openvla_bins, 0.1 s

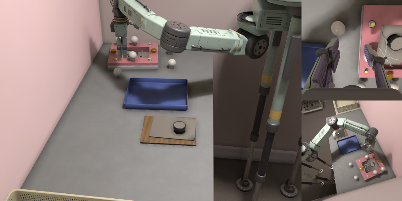R -127 -225 1637, 1 82 57, 1 -57 82, 52. Base. Camera 860, -2 -82 -57

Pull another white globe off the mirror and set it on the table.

136 120 135 128 128 128 110 128 128 128
